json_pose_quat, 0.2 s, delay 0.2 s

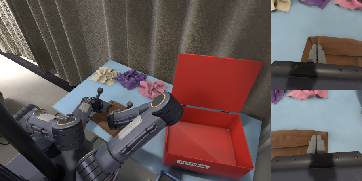R 440 -117 32, 72 0 -69, 1 -100 1, 2. L 435 63 31, 72 1 -69, 1 -100 -1, 2. Base. Camera -55 -451 868, 58 38 -72, 55 -84 0
{"right": {"position": [0.440, -0.117, 0.032], "rotation": [0.003, 0.919, 0.005, 0.393], "gripper": 0.002}, "left": {"position": [0.435, 0.063, 0.031], "rotation": [0.006, -0.920, -0.004, -0.391], "gripper": 0.002}, "base": [0.000, 0.000, 0.000]}

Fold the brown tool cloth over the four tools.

{"right": {"position": [0.432, -0.116, 0.026], "rotation": [-0.001, 0.936, 0.006, 0.351], "gripper": 0.001}, "left": {"position": [0.426, 0.062, 0.026], "rotation": [0.002, -0.937, -0.005, -0.348], "gripper": 0.001}}
